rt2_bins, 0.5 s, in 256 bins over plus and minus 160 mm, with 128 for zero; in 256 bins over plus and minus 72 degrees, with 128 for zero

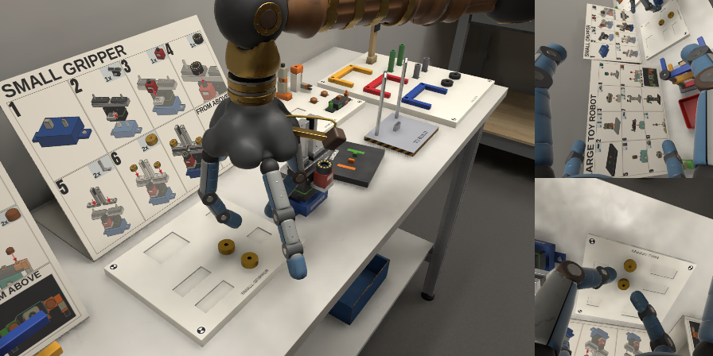R 664 20 956, -1 4 -100, 43 90 3, 36, tips 0 -28 179, 146 0 157, 0 27 179, -146 0 157. L 659 499 1186, 51 -70 -50, -86 -48 -19, 195, tips 0 110 179, 110 0 179, 0 -110 179, -110 0 179. Camera 296 391 1387, 55 -60 -58, -75 -67 -1

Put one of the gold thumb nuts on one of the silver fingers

0 125 139 91 125 128 138 208 128 128 128 128 128 128 128 128 128 128 128 128 128 128 128 128 128 128 0 128 128 128 128 128 128 128 128 128 128 128 128
